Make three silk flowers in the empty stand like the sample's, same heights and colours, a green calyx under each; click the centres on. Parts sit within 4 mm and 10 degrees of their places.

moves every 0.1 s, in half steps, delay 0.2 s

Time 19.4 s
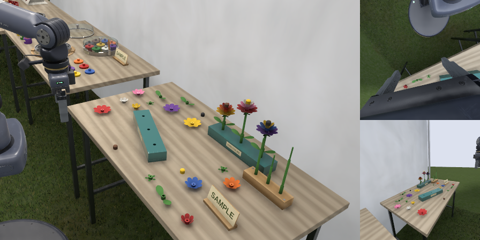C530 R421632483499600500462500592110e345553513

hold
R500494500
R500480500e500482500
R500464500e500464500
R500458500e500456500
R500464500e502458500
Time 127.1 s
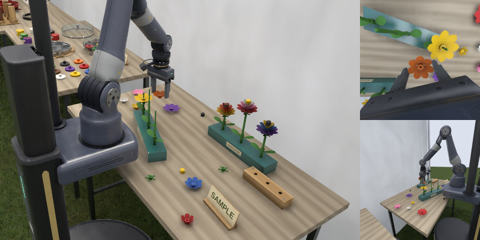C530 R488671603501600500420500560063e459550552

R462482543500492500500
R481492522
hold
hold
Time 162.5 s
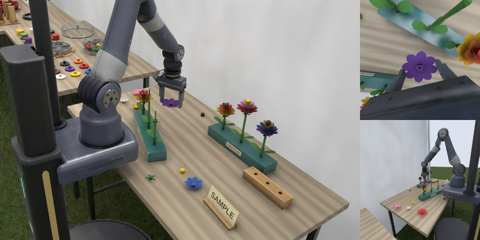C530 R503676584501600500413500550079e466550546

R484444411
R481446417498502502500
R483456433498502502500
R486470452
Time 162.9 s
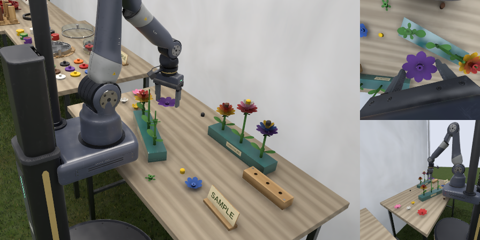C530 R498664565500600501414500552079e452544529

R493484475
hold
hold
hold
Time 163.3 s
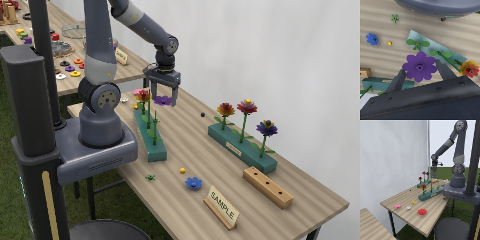C530 R496660558500600500415500552079e445543523

R500500498
hold
R493500489
R481500475
R473502464
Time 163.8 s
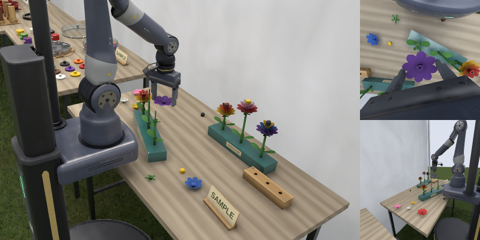C530 R496660558500600500415500552079e445543523

R471506462
R478508471
R488508482
R497510492
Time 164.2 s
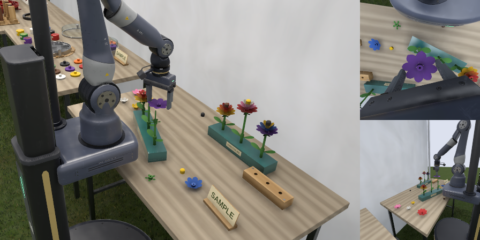C530 R490661551500600500415500552079e439543519

R499510496
R500512500
R500514500
R500512500
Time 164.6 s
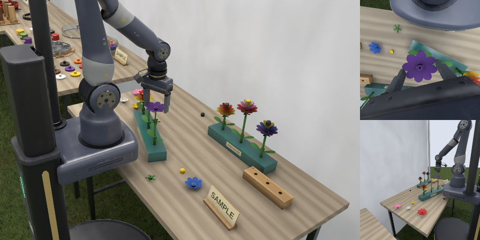C530 R489663550500600500415500552079e440543519

hold
hold
hold
hold
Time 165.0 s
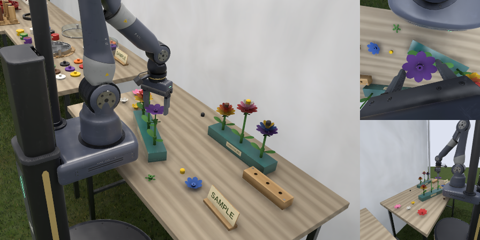C530 R489665550500600500415500552079e441543520

hold
R502500500
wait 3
R500516500
R500534500
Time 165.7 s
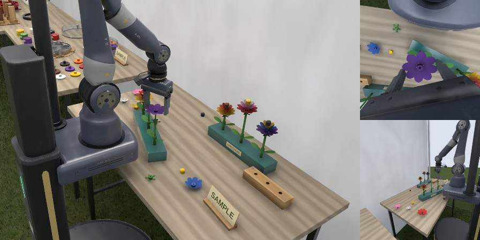C530 R489665550500600500415500552079e441543520

R500540500
R502532498
R500520498
R500510500500500498508
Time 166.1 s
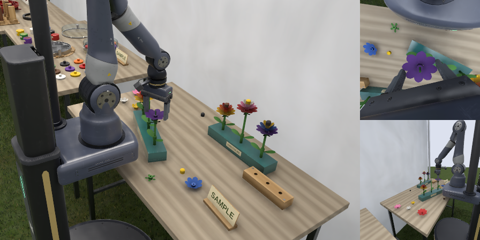C530 R489672550500600500415500552079e449543525

hold
R500500500500500500500
hold
hold
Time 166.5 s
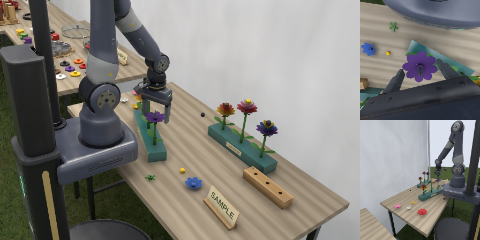C530 R489674550500600500415500552087e451543526

hold
R500474498
R502450498500500500497
R506438499
R518440498500502500497
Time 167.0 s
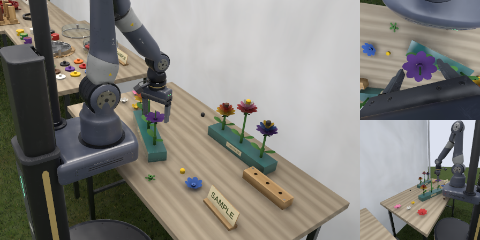C530 R489670550500600500415500552086e445543522

R545462494500506500500
R570490487500508500497
R586518477500510502500
R585536465500512500497
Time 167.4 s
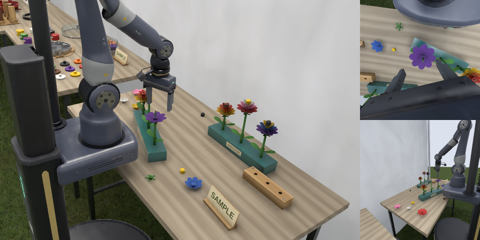C530 R496660549501600500416500554078e443543521

R581546454498514500500
R574552445498516500500
R565556436498516498500
R556556429500516498500
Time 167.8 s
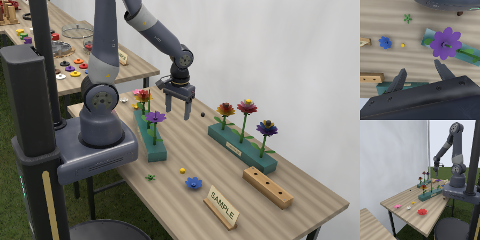C530 R513668541499600500422499562075e463545526

R545558423500516498500
R537560418498516498500
R527560419498516500500
R519562418498514500500
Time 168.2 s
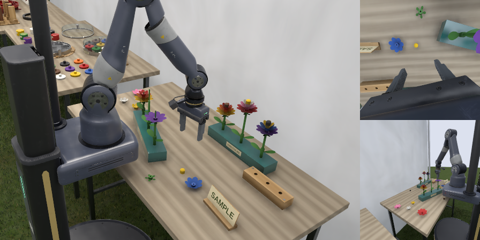C530 R524681525500600501430499571075e480551522

R509566418498514498500
R504568428498512498500
R499564449498510500500
R498552473498506500500
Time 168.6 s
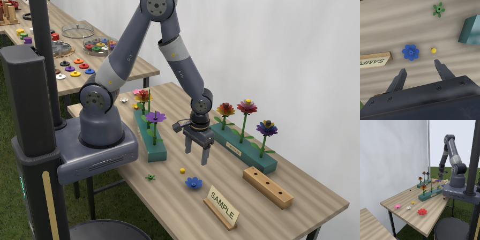C530 R527694507500600500438500578075e494560512

R499528492
R498508498
hold
hold
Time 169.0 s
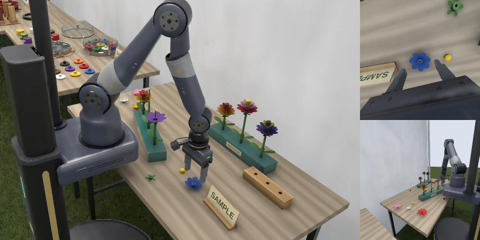C530 R527704502500600500441500580075e500565509

hold
hold
R500518500
R500534500
R500538500502500500500
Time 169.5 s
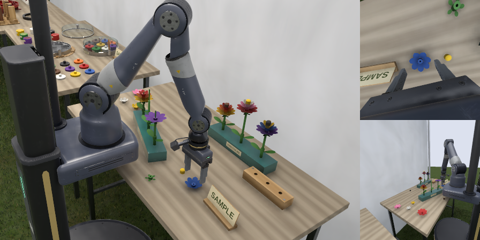C530 R527705502500600500441500580075e501565509

R500530500
R498522500
R498514500
R500508500
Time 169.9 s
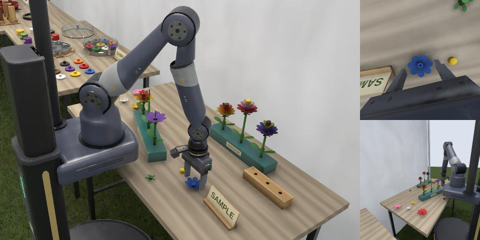C530 R527712502500600501441500580075e507571507

R500504500
hold
R498500502500498500497
hold
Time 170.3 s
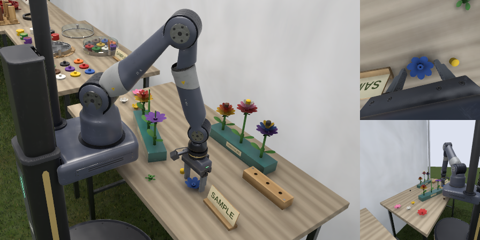C530 R527713502500600500441500580075e507572507

R498498500500500500497
hold
R500500500500500500497
R500500500
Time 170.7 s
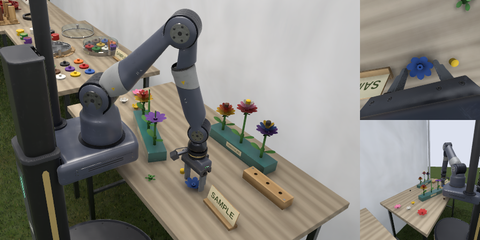C530 R527713502500600500440500580069e507572507

R500500500500500500497
hold
R498498500500500500497
hold
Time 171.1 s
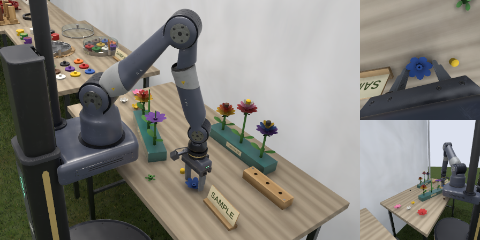C530 R527713502500600501440500580063e508572507

hold
R500500500
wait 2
R498472502
R497444506
R492420517500502500500
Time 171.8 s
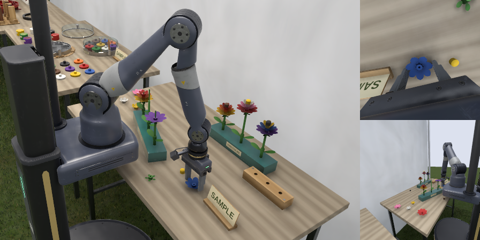C530 R527711502500600501440499580063e506570507

R486410532500504500500
R479406550500506500500
R472416561500506500500
R464424570
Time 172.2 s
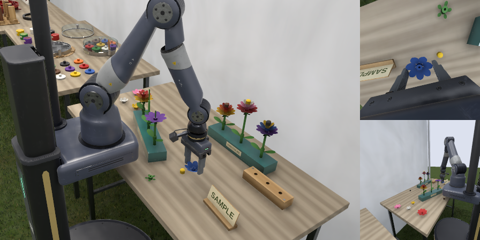C530 R524692509500600500442500582063e490556514

R462432576502504500500
R457438581502506500500
R453440582502506502500
R449444580502506502500
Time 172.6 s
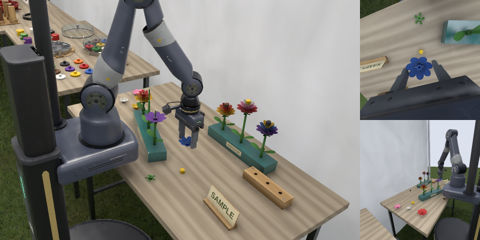C530 R517677525501600500445500584063e470547523

R449446580502506500500
R445450579502504500500
R445454575502504502500
R451462562
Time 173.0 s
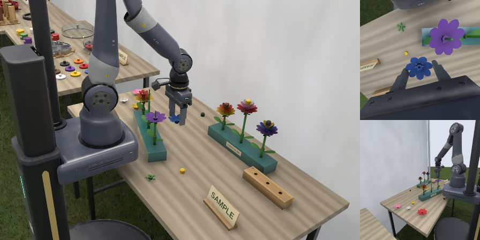C530 R506665543501600500449501586063e452543524

R464474546
R480486526
hold
hold
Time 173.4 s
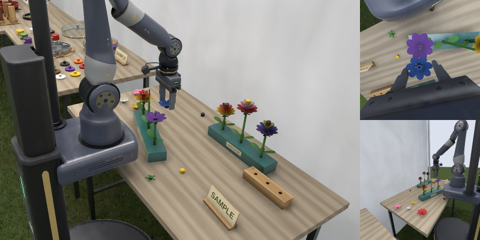C530 R498659553500600500450500586063e444543522

hold
R483502492
R464504485
R458504484
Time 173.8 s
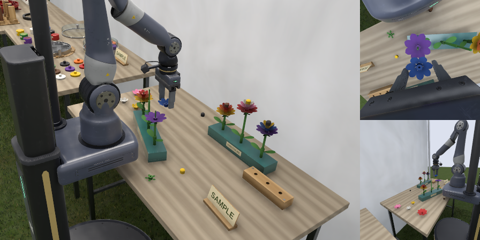C530 R497659553500600500450500586063e443543521

R464506485
R477506489
R489508494
R496510497
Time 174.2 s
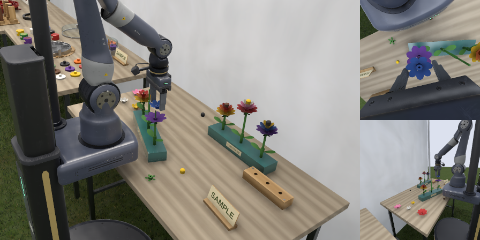C530 R489660550500600500450500586063e437543518

R498510500
R500512500
R502514500
hold
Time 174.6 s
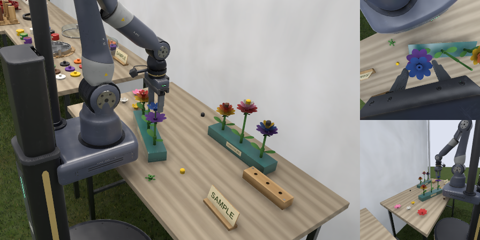C530 R489662550500600500450500586063e439543519

R500502498
hold
hold
R500512500
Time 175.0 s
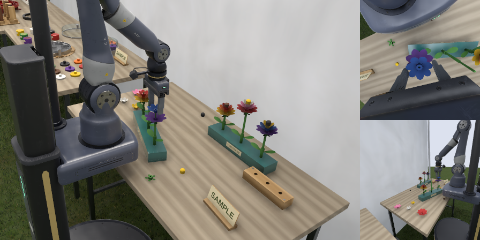C530 R489664550500600500450500586063e440543519

R500522500
R500524500
R500522498
R502516498
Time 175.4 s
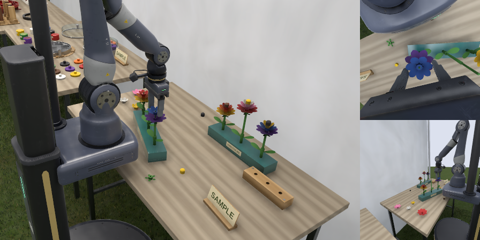C530 R489667550500600500450500586063e444543522

R502508500500500500509
hold
hold
hold
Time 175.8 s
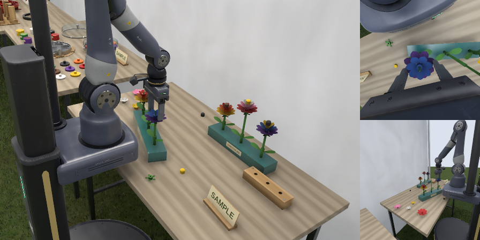C530 R489670550500600500450500586072e446543523

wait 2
R500476498
R496454501500500500497
R480450515
R463462535500502500500
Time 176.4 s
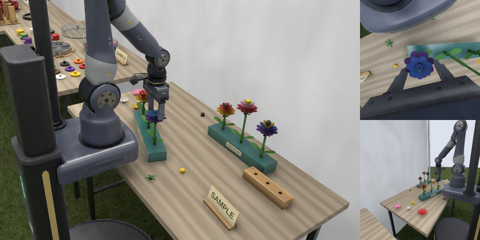C530 R489666550500600500450500586072e441543520

R446478557500502500497
R433492574
R430502583500500502497
R434508588502502502500
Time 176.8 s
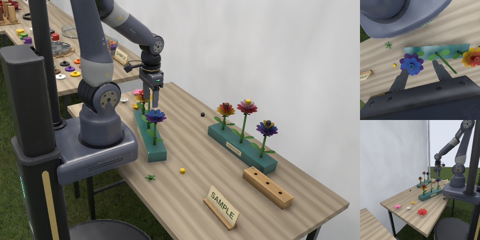C530 R480659560501600500450501587066e437543515

R441514595502502502497
R445516595502502502500
R450518598502502502497
R458520601502502502500
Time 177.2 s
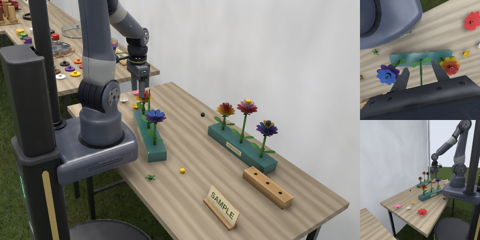C530 R467661580501600500451501587060e444543526

R465524606502502502497
R472526603
R478532604502502500497
R486536605
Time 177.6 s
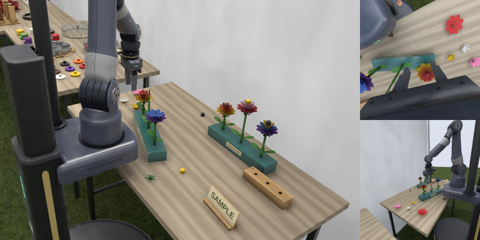C530 R459665602500600500452500588054e447547547

R494544600500502502497
R501554595
R508566588502502500500
R514576577
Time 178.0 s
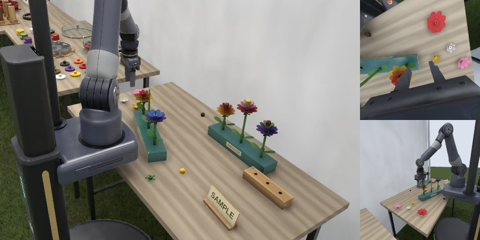C530 R457674624500600499453501589048e449556568

R515588556
R513594538502502500500
R509582521
R505562507
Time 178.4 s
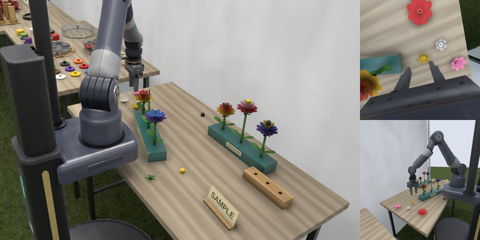C530 R460692639500600499454500589048e451571586

R502534500
hold
hold
hold
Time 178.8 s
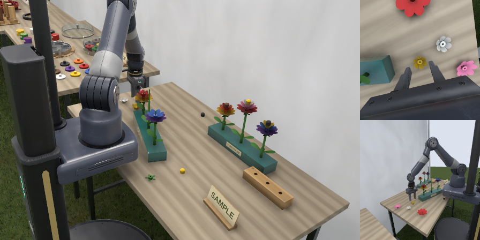C530 R461703641500600500455500589048e452576591

hold
hold
R501498496
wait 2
R500498498
hold
R500500498
R500516498500504500500
R502532498500506500500
